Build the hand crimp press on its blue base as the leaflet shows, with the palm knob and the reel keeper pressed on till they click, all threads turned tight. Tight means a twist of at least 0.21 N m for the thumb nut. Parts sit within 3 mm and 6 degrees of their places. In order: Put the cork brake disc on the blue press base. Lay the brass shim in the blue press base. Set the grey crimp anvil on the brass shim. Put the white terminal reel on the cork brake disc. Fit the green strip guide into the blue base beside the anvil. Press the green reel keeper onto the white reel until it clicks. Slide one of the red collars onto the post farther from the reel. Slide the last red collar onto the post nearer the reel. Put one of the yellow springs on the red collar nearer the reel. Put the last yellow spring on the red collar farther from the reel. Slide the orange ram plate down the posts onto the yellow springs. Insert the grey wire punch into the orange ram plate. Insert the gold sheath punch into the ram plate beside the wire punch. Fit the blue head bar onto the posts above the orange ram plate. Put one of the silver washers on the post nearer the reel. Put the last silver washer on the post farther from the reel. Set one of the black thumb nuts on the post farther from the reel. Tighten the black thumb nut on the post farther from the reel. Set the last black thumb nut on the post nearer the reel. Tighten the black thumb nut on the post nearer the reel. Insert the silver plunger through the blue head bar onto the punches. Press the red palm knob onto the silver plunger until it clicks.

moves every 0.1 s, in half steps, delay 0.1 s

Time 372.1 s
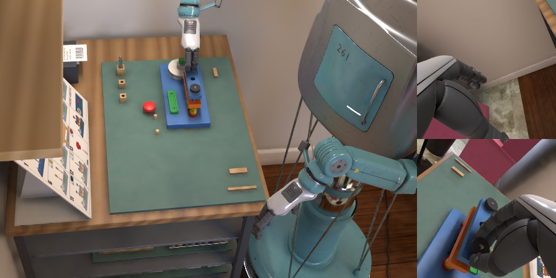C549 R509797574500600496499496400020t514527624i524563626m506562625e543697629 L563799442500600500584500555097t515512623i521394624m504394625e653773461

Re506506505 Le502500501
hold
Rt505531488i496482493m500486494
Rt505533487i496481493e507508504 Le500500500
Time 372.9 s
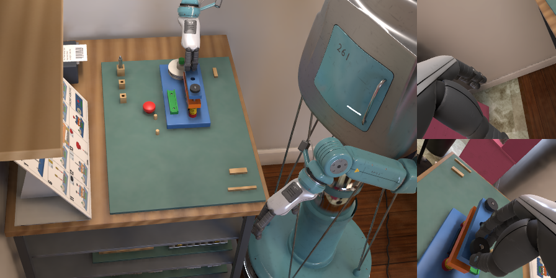C549 R510797574500600496499496400020t514527624i524563626m505561625e545699630 L563799442500600500583500555097t515512623i521394624m504394625e653773461

Re509510505 Le500500500
hold
Re509510502
R500500500500504500500
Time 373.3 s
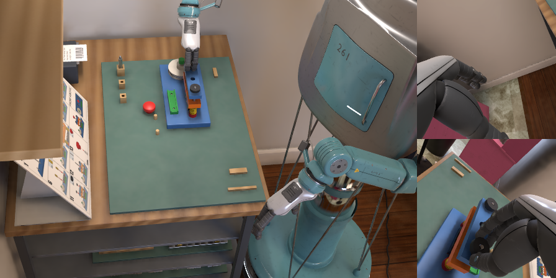C549 R509797574500600496499496400020t514527624i524563626m505561625e547701631 L563799442500600500583500555097t515512623i521394624m504394625e653773461

R500500500500520500500e521506510
R500500500500534500500
R500500500500540500500
R500500500500540500500
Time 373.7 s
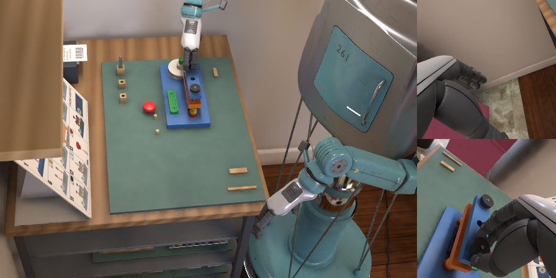C549 R510797574500600497480497402019t512528624i524562626m505562625e551701634 L563799442500600500583500555097t515512623i521394624m504394625e652773461

R499500502500540500500
R499500502502536501500
R499500502502528501500
R497500500500520500500
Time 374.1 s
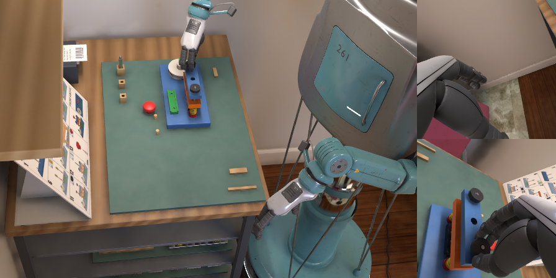C549 R510797574499600498458497409019t510528624i524562626m506562625e552699634 L563799442500600500583500555097t515512623i521394624m504394625e652773461

R497500503500514500500t511532487
R499500502499512502500
R499500502500512500500e510506506 Le500498500
R499500502500516500500e530522515 Le500498500
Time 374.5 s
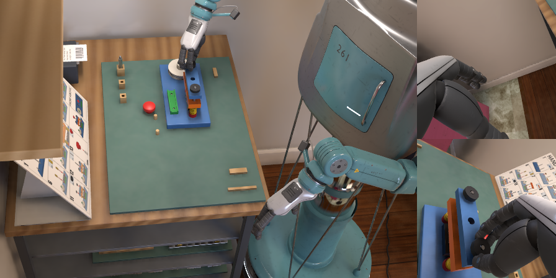C549 R510797574498600497449496414019t510528624i524561626m506562625e551696634 L563799442500600500583500555097t515512623i521394624m504394625e652773461

R499500502502524501500
R499500502502532501500t512532487
R499500502500538500500e557552517
R499500502500540500500e542540509
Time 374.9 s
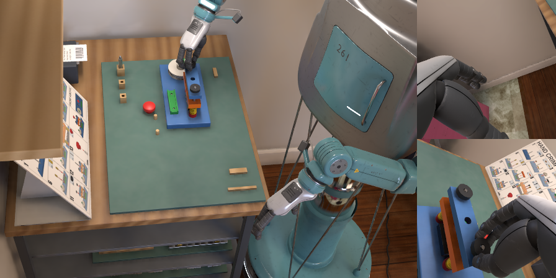C549 R510797574498600498435497424019t510528624i524561626m506562625e559703637 L563799442500600500583500555097t515512623i521394624m504394625e652773461

R499500502501540498500e516516503
R499500502500542500500t514532487i497481492m500484493
R499500502500542500500
R499500502500542500500
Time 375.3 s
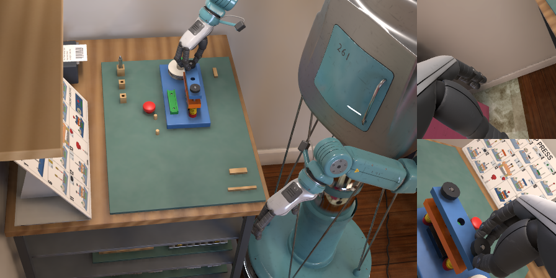C549 R509798574497600498417497445019t510528624i525561626m507563625e563707638 L563799442500600500583500555097t515512623i521394624m504394625e653773461

R500500500500542500500
R500500500499542502500t516533487m498483492
R500500500500544500500
R500500500500544500500t519533487
